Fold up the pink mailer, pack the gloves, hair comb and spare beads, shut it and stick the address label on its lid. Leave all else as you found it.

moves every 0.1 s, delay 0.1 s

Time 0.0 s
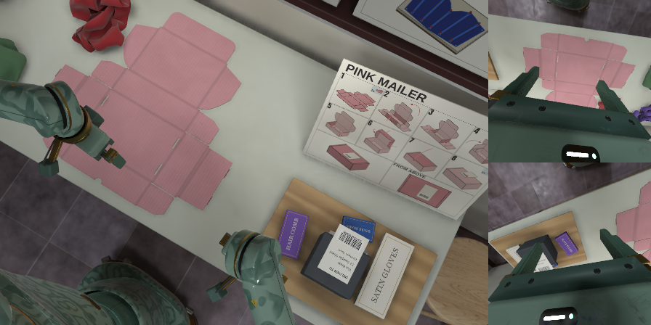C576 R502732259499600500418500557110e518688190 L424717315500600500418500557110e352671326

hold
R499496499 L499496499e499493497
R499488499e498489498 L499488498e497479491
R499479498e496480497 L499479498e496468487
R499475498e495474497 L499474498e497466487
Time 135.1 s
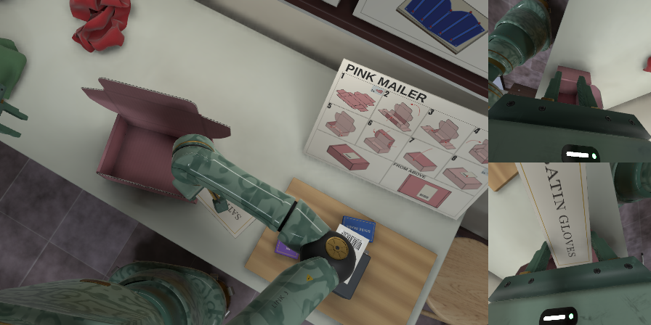C576 R473749304500600500433500426073e533690260 L375732332533594491526500597030e304666288

R446508516501484500500
R447509518501484500500
R448509521501484500500
R450510525501484500500
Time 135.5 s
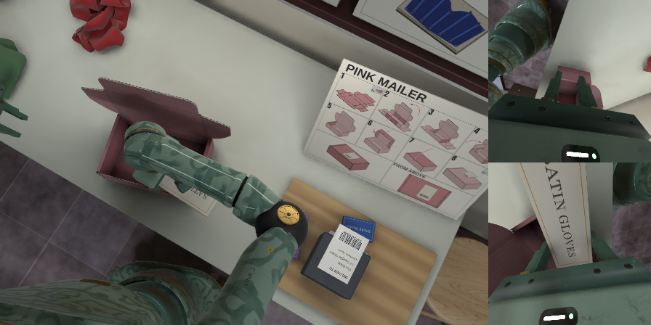C576 R450752311500600499452500412073e514694273 L375732332533594491526500597030e304666288

R454510531501484501500
R460510533501485501500
R476506522501490501500
R492502508
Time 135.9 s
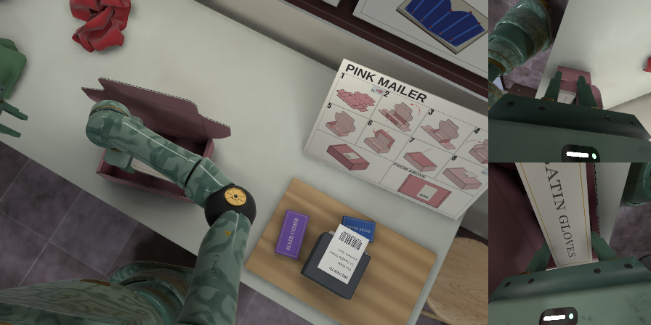C576 R432757323500600499473499404073e492697281 L374732332533594491526500597030e304666288

hold
hold
hold
hold
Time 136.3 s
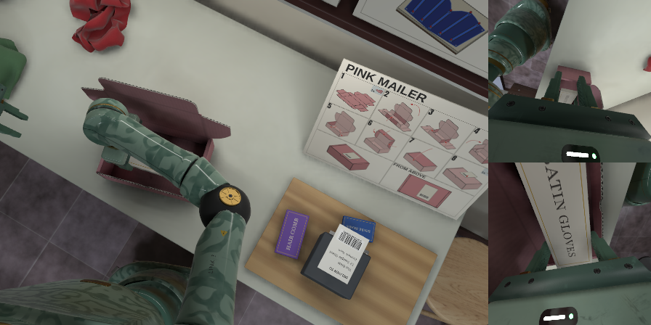C576 R432757324499600500474500403073e489697281 L375732332533594491526500597030e304666288

R499521500
R499542500
R500553500
R500550501
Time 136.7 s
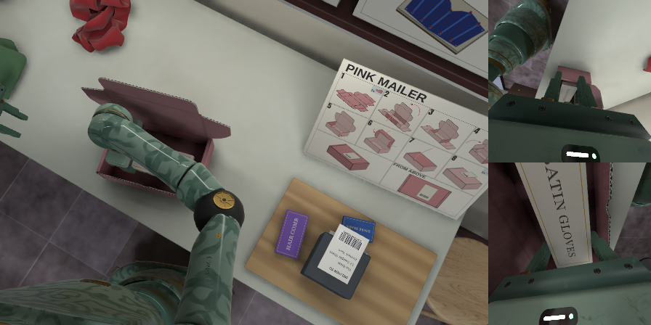C576 R431768324500600499474499403073e486701279 L375732332533594491526500597030e304666288

R500537500
R500521500
R501509500
R500503500500500500516
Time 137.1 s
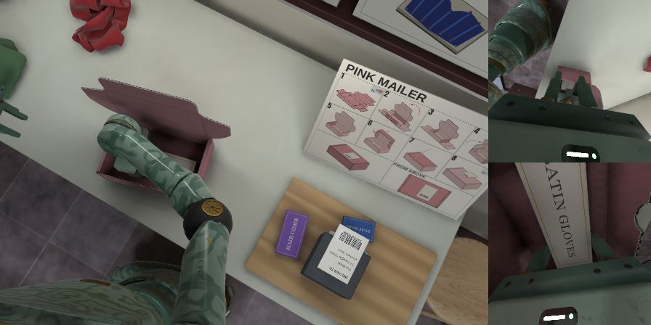C576 R431782324500600500474500403073e481707276 L374732332533594491526500597030e304666288

hold
hold
R501500499
hold
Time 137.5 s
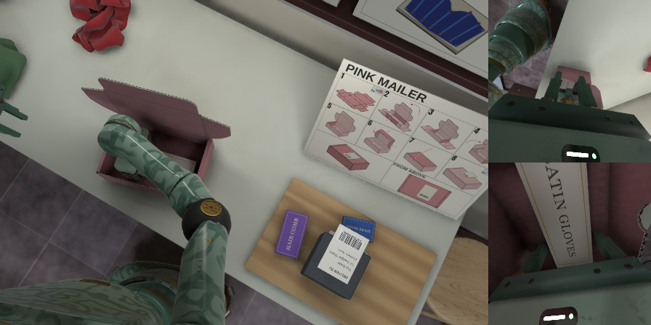C576 R431782324500600500474500403089e480707276 L374732332533594491526500597030e304666288

hold
hold
R500477500
R500454499
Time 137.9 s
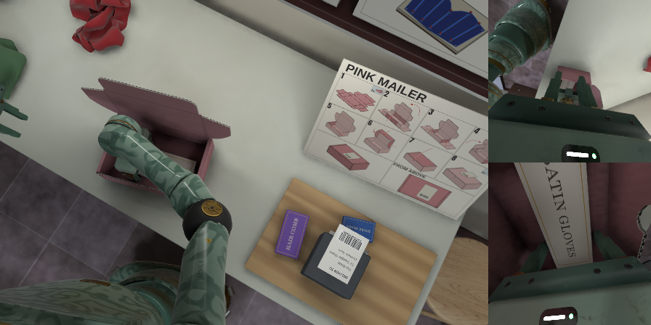C576 R432782324500600499474499403089e481707276 L374732332533594491526500597030e304666288

R500441499
R503445498500499499487
R517464492499492499500
R532485484499485500500
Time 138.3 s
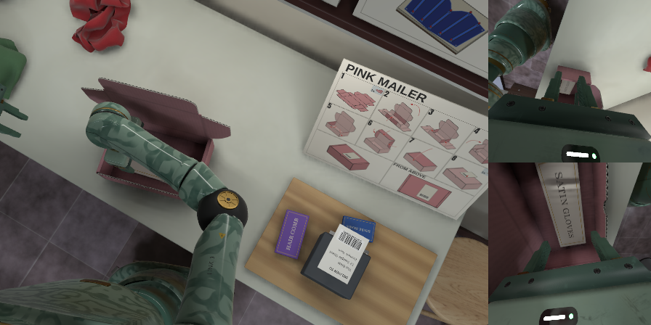C576 R432759324500600501476501403076e488700280 L375732332533594491526500597030e304666288

R541497479499482500500
R543499478499481500500
R542498479499480500500
R542498479500480500500
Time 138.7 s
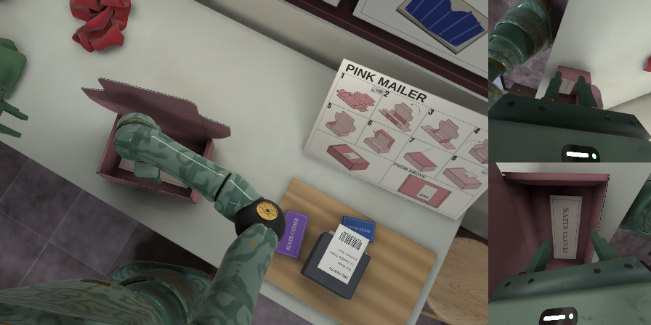C576 R449758316500600500502500400076e505699275 L375732332533594491526500597030e304666288

R542498478500480499500
R543499478499481499500
R542499479499481500500
R542499479499480500500
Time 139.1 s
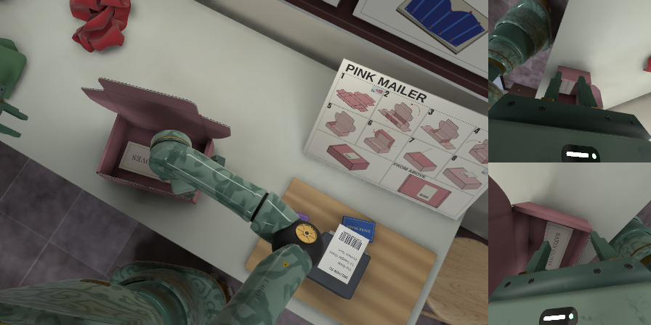C576 R466757307500600500529500404076e522699265 L375732332533594491526500597030e304666288

R542498479500480500500e532496468
R542498479500481500500e530495467
R542498479500481499500
R541498479500481499500
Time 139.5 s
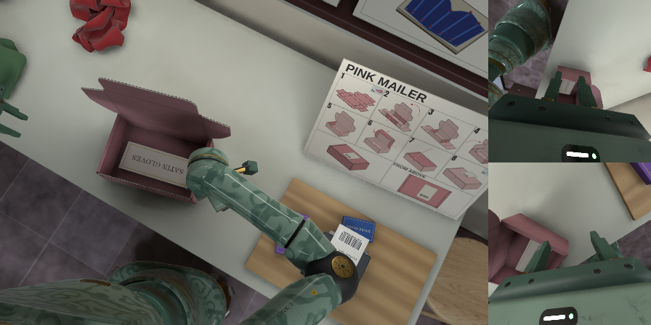C576 R484756298500600500555501417076e536697252 L375732332533594491526500597030e304666288

R542499479499481500500
R541499480499481500500
R541499479500481500500
R541498479500481500500
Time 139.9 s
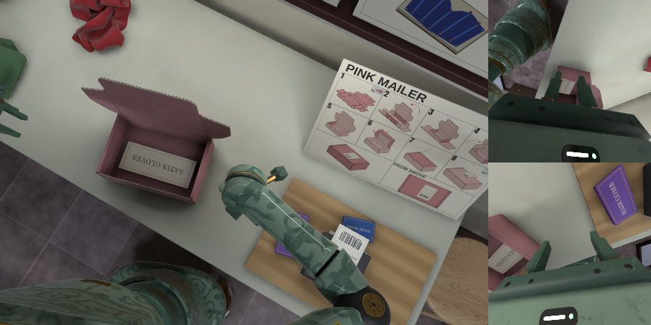C576 R501755290500600500576500435076e546691238 L375732332533594491526500597030e304666288

R541498479500481500500
R541498479500481500500
R542499479500481500500
R539499481500482499500
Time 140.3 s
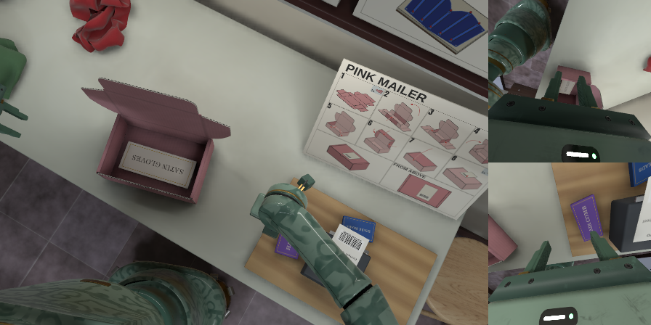C576 R518755281500600500591500458076e553682223 L375732332533594491526500597030e304666288

R525499488500488499500
R509499495
hold
hold
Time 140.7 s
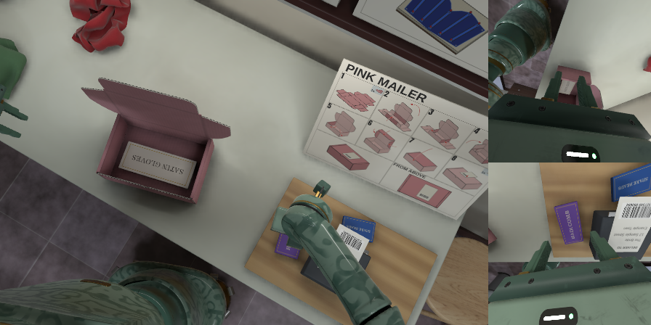C576 R527754276500600500596500472076e555675215 L375732332533594491526500597030e304666288

R501519498
R501539497
R501549498
R500547499
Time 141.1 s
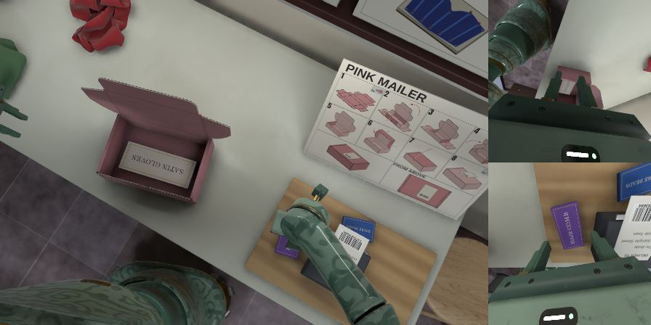C576 R527765276500600500596499472076e554679216 L375732332533594491526500597030e304666288

R499538500
R499526499
R500513499
hold
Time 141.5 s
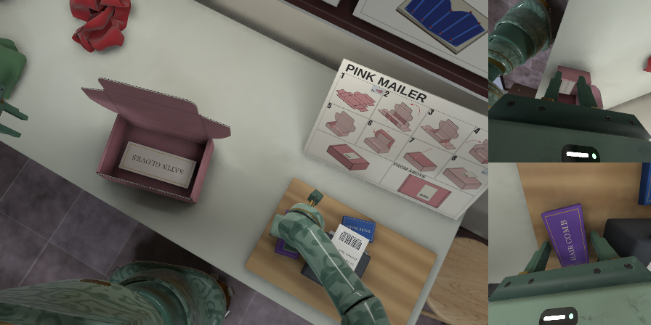C576 R527779275500600499596499472076e552687219 L375732332533594491526500597030e304666288

hold
R500501500500500500473
hold
R500501500
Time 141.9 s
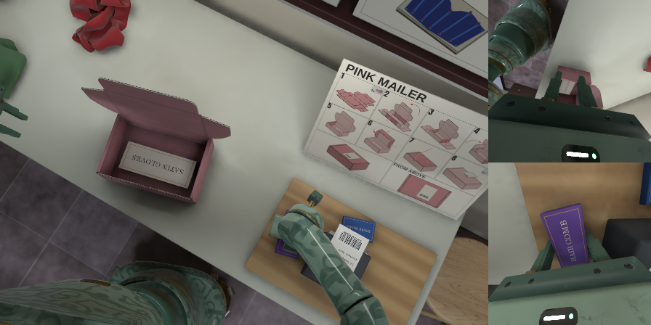C576 R527779275500600500596500472057e552688219 L375732332533594491526500597030e304666288

hold
hold
hold
R501501500500500500490
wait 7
R500491500
R501480500
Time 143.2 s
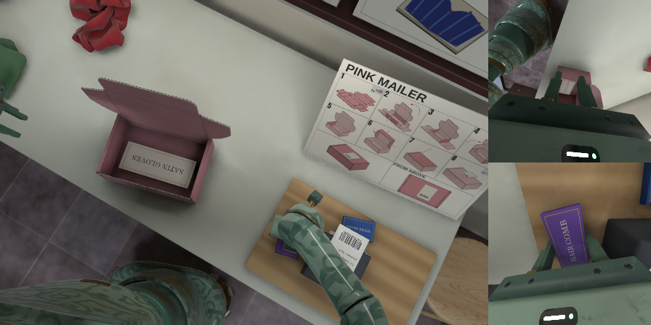C576 R527779275501600499596499472056e552688219 L374732332533594491526500597030e304666288

R501464501
R497455501500501501500
R481465505500508501500
R465483511500515500500
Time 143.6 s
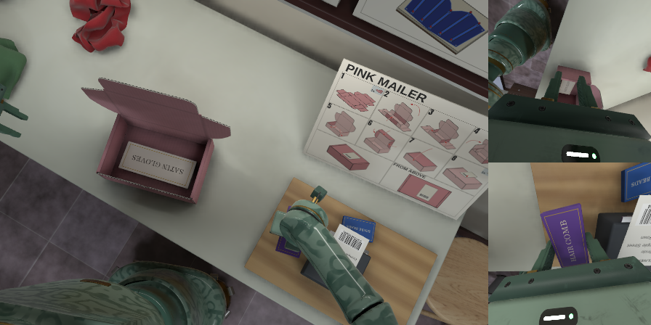C576 R526764276500600501595500470056e554681217 L375732332533594491526500597030e304666288

R457493516499518500500
R456494519499519500500
R457493519500519500500
R457493520500519500500
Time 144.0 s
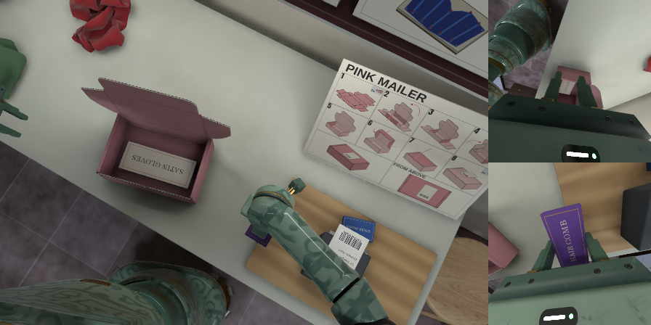C576 R509761283500600499584499446056e551687225 L375732332533594491526500597030e304666288

R458494521500519500500
R458494521500519501500
R459494522500519500500
R459495522500519500500
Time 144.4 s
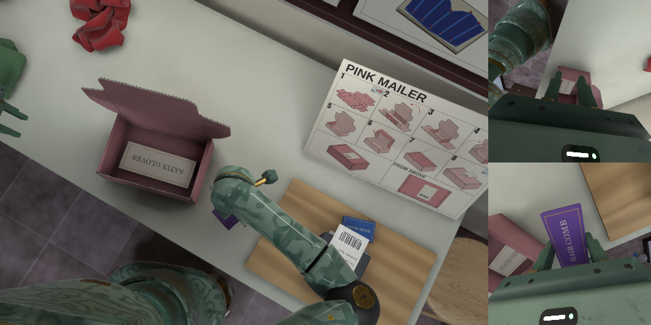C576 R491758292500600500566500425056e543695240 L375732332533594491526500597030e304666288

R459495523501520500500
R459495523501520501500
R460496523500519500500
R460496523500519500500
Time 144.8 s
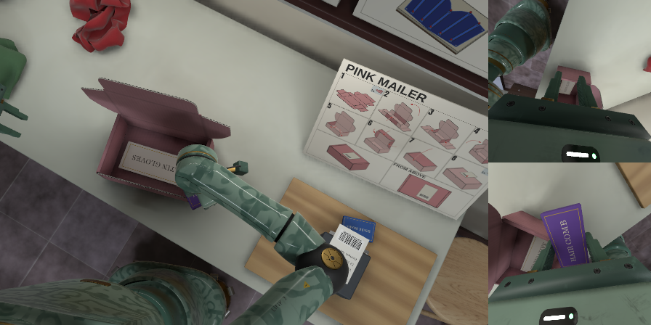C576 R474757302500600500542500409056e532699255 L375732332533594491526500597030e304666288

R459497522500519500500
R458497522501519501500
R459498522501519500500
R459498522501519500500
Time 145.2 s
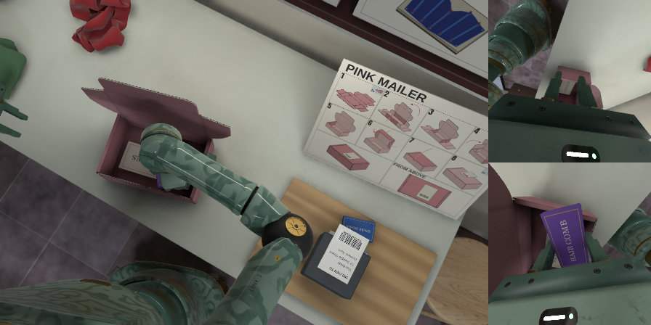C576 R457756312500600499516499401056e517699269 L375732332533594491526500597030e304666288

R458499521501519501500
R458500520501519501500
R457501520501520500500
R460502517500518500500
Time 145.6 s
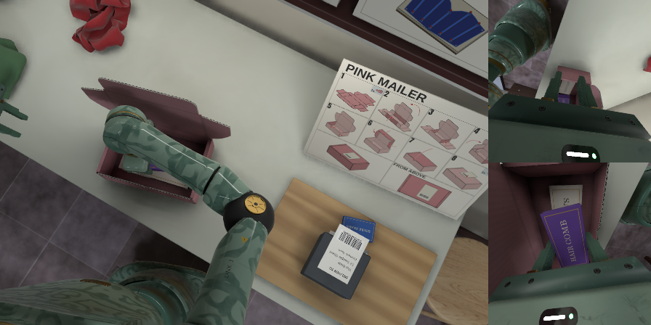C576 R440756321500600500488500401056e500698278 L375732332533594491526500597030e304666288

R474501510501511501500
R491500504501504501500
hold
hold
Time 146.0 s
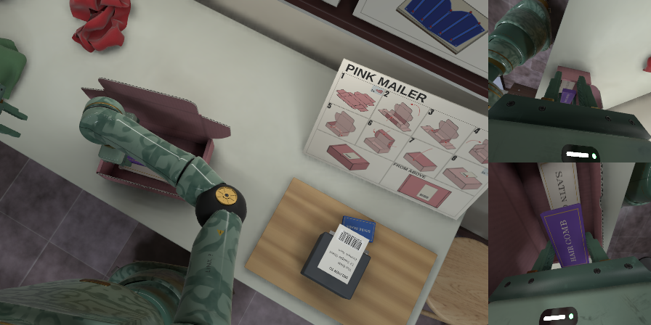C576 R431757325500600500474500403056e488697281 L374732332533594491526500597030e304666288

hold
hold
R500517500
R500534500
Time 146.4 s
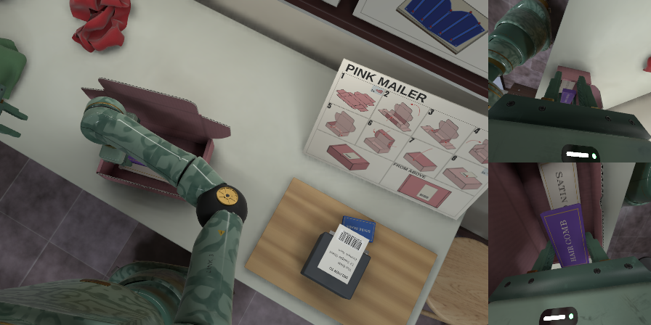C576 R431757325500600500475500403056e488697281 L374732332533594491526500597030e304666288

R499543499
R499541500
R500531500
R500519499
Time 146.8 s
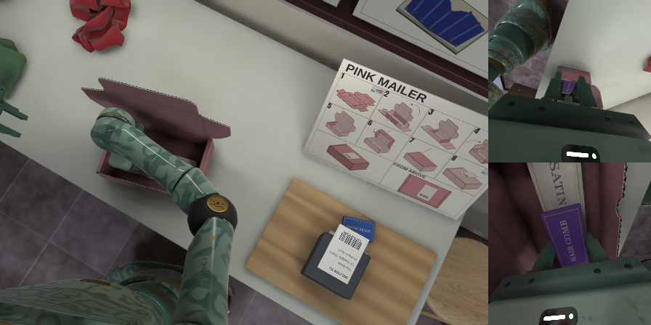C576 R431774325500600499475499403056e483704278 L374732332533594491526500597030e304666288

R500509499
R500503499500501500516
hold
hold
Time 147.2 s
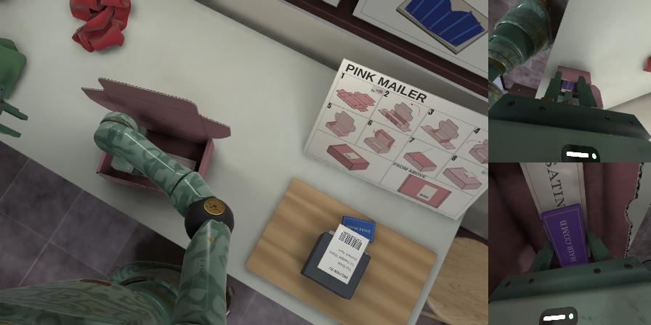C576 R431778324500600499474499403072e482706276 L375732332533594491526500597030e304666288

hold
hold
R500500500
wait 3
R500480499
R500461499
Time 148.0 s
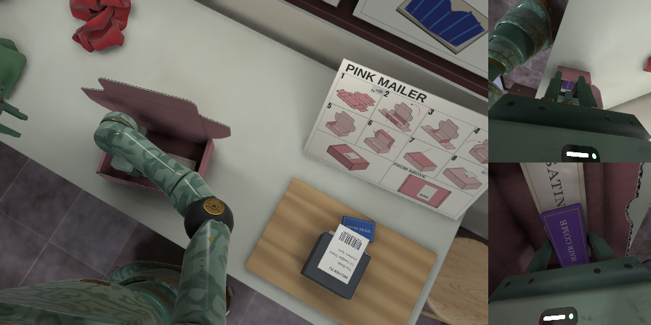C576 R431778324500600499474499403072e481706277 L375732332533594491526500597030e304666288

R501452500
R504455498500501500526
R523471493500507500500
R543488487499513500500
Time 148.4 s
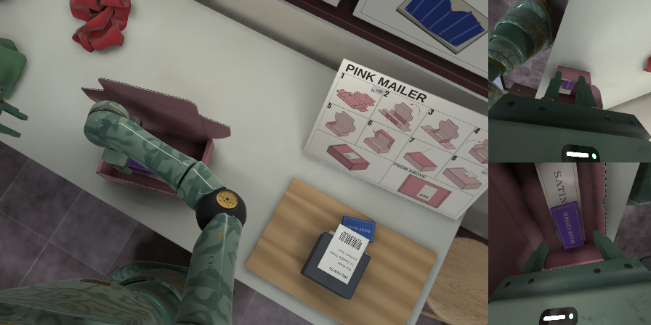C576 R432759324500600501472501404098e488700280 L374732332533594491526500597030e304666288

R555498483499517500500
R557499482499518500500
R556499482499518500500
R556498482499517500500
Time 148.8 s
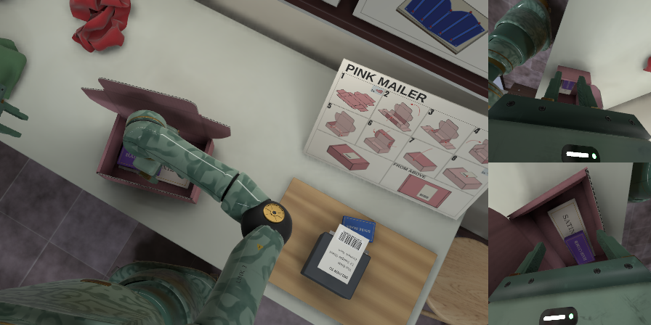C576 R454757317500600501450500413098e508699274 L375732332533594491526500597030e304667288

R556499482499517500500
R556499482499518500500
R556499483499518500500
R556499483499518500500
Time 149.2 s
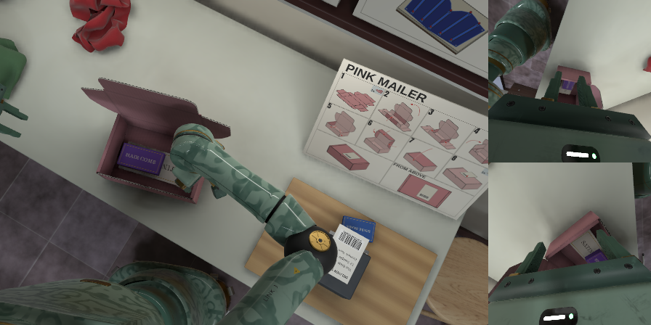C576 R477757310500600501430500428098e527696263 L375732332533594491526500597030e304666288

R555499482499518500500
R555499483499517500500
R556499483499517500500
R556499483500517500500
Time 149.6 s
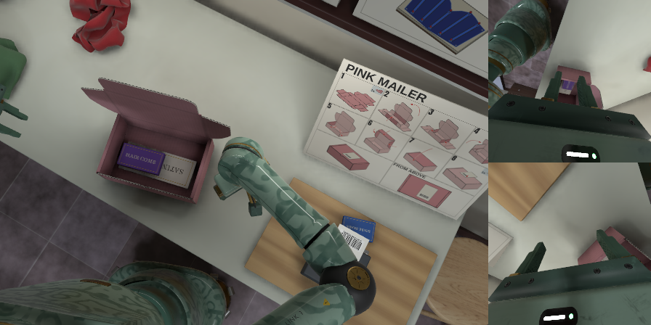C576 R500756303500600500415499448098e541691248 L375732332533594491526500597030e304666288

R555498483500518500500
R554498483500518500500
R555498483500517500500
R555499483499517500500
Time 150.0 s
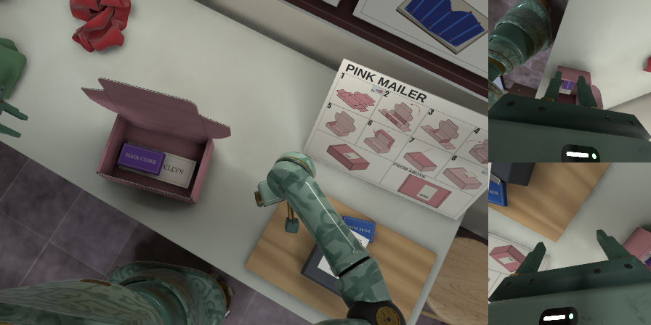C576 R523756296499600500404499472098e550685233 L375732332533594491526500597030e304666288

R555499483499517500500
R554499483500517499500
R555498483500517499500
R555498483500518500500
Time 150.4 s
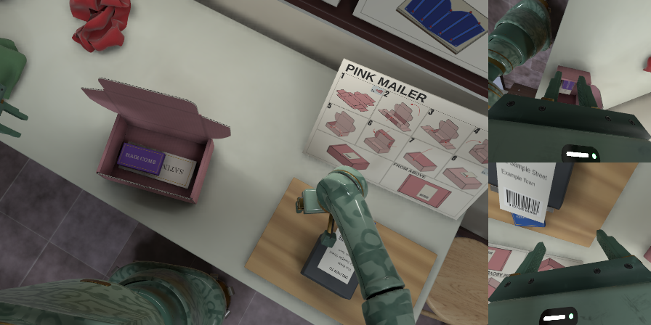C576 R546755289500600500400500496098e554678222 L375732332533594491526500597030e304666288

R555499483500518500500
R551499484500516500500
R533499490500510500500
hold
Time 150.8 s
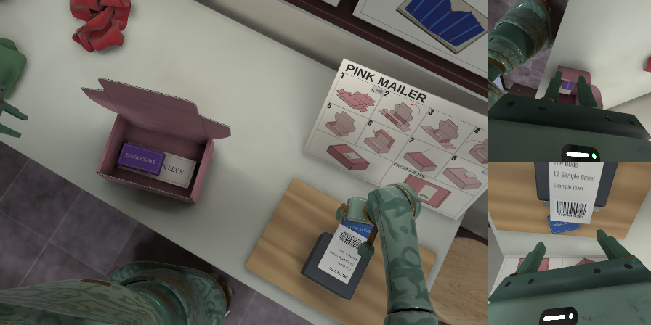C576 R567755282499600500402499520098e555674216 L375732332533594491526500597030e304666288

R501499500
R499499500500500499500
hold
hold
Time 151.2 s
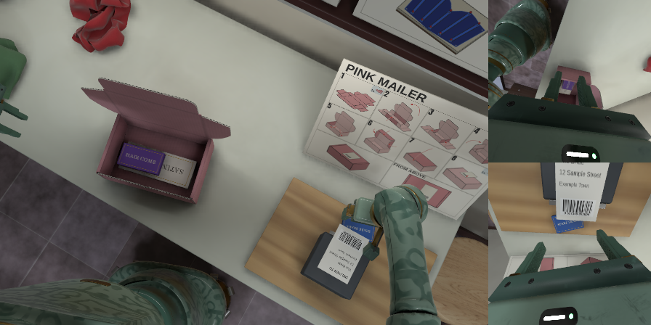C576 R568754282500600500402500521098e555674216 L375732332533594491526500597030e304666288

R501519501
R502539502
R501550502
R501547501
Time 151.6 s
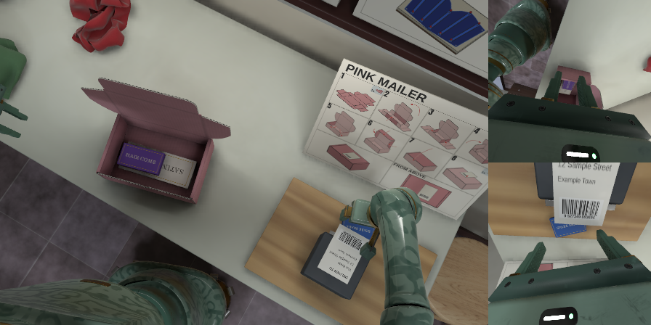C576 R569765282499600500402500521098e554677219 L375732332533594491526500597030e304666288

R500538499
R499526499
R499514500
R499505500
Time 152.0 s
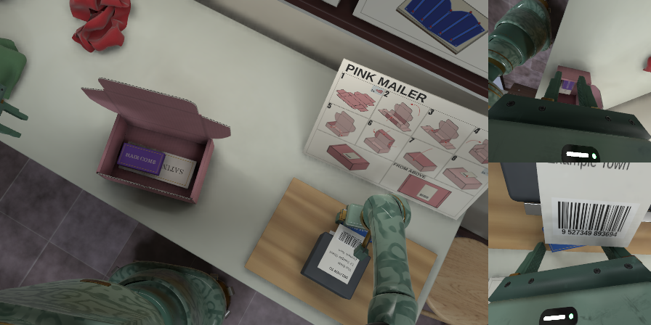C576 R569779282499600500402500521098e552686223 L375732332533594491526500597030e304666288

R500501500500499500473
hold
R499501500
hold
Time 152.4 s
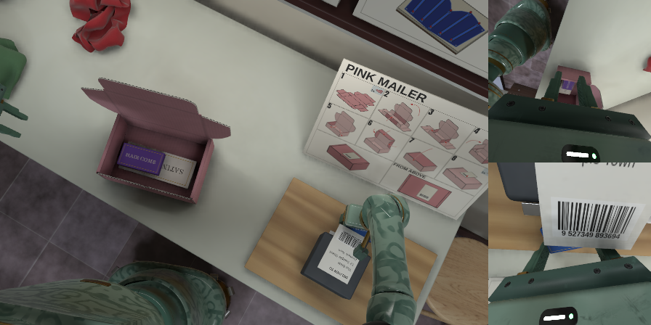C576 R570779282500600499402500521079e551687224 L375732332533594491526500597030e304666288

hold
hold
R499501500500500501490
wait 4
R499493502
R500485506
R502474513
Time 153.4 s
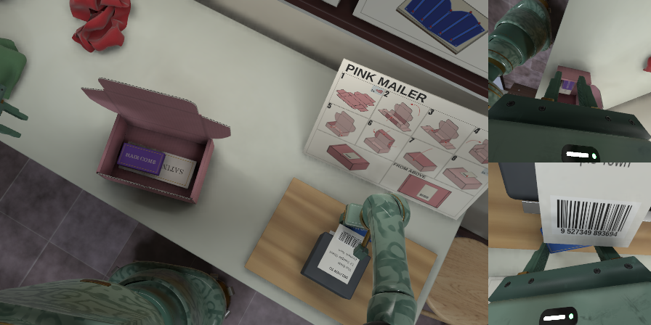C576 R569777283500600500402500520078e551686224 L375732332533594491526500597030e304667288

R503468518
R503462515
R499462510500499500500
R483472514500492500500
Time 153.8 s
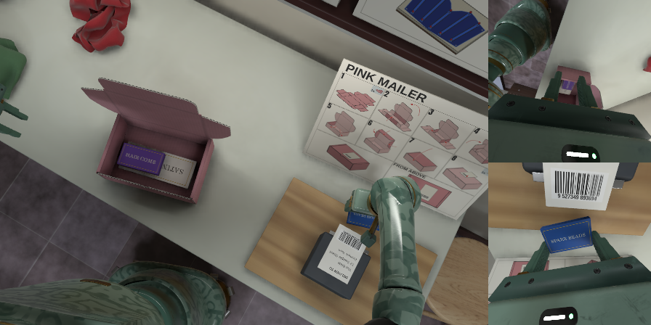C576 R570764289500600500402500521078e552683225 L375732332533594491526500597030e304666288

R464485521500485500500
R452493524500482500500
R450494521500481500500
R449494517500481500500
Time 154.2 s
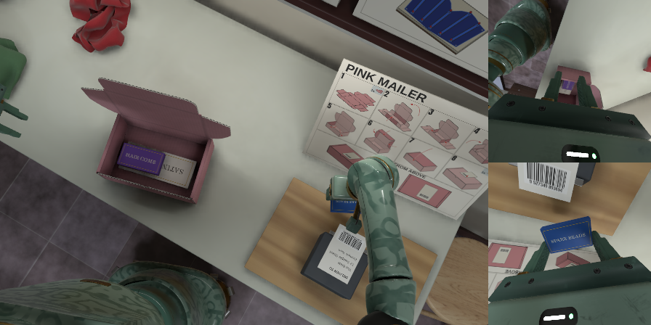C576 R556758297500600500400500500078e552682228 L375732332533594491526500597030e304666288

R448495513500481500500
R447495509500481500500
R447496508500481500500
R446496507500481500500
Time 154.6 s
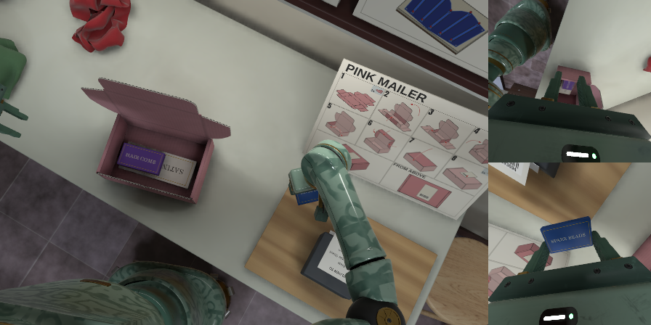C576 R534756303500600500404500473078e550685234 L375732332533594491526500597030e304666288

R446496505500481501500e490507520
R446497503500481501500e489506521
R446497503500481500500
R446498504500481500500
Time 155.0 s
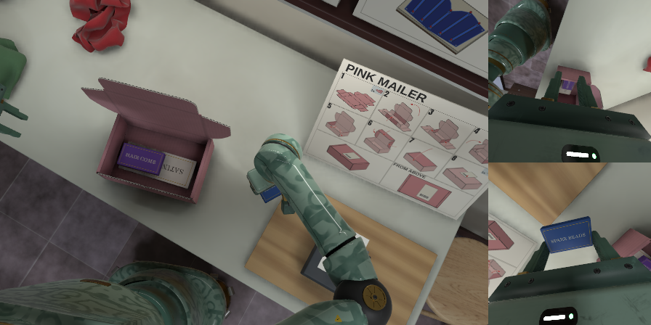C576 R511754305500600500415500447078e546688242 L375732332533594491526500597030e304666288

R446498505500481500500
R447499505500481500500
R447500506500482500500
R447501508500482500500
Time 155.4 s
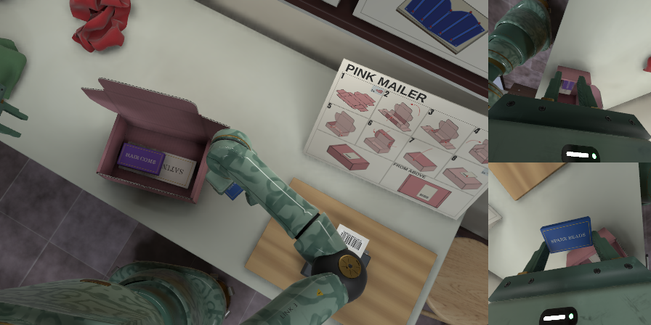C576 R489754308500600500433500426078e538692253 L375732332533594491526500597030e304666288

R447501511500481500500
R448502514500481500500
R449503517501481501500
R452504521501481501500
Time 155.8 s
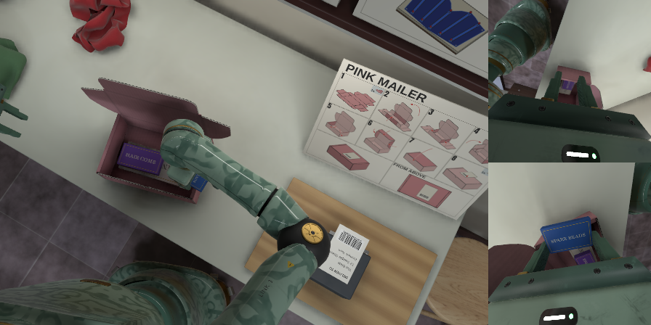C576 R467755313500600499455499411078e524696266 L375732332533594491526500597030e304666288

R456504523501482500500
R472502515501489500500
R490500506
hold
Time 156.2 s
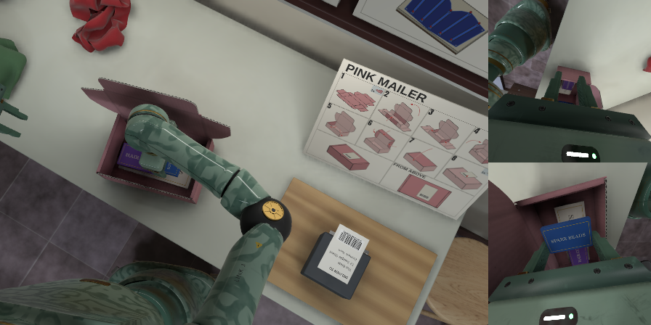C576 R452757320500600500474500403078e508697275 L374732332533594491526500597030e304666288

R502500499
hold
hold
R501517499
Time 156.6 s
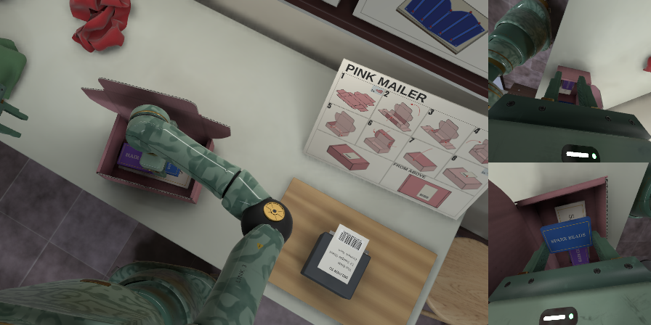C576 R452757320500600500474500403078e508698275 L375732332533594491526500597030e304666288

R501534499
R501543499
R500541500
R500531500
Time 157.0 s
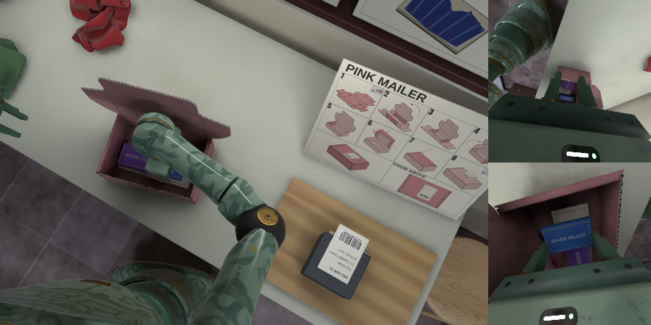C576 R453770320500600499474499403078e505703273 L375732332533594491526500597030e304666288

R500519500
R500509500
R500503499500500500516
hold
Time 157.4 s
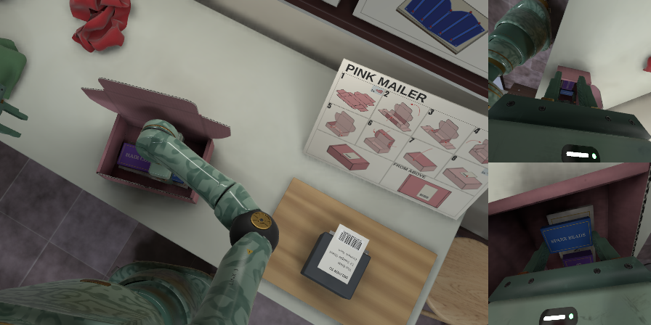C576 R453778320500600500474500403080e502707271 L375732332533594491526500597030e304666288

hold
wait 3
R500480500
R500461500
R500452500
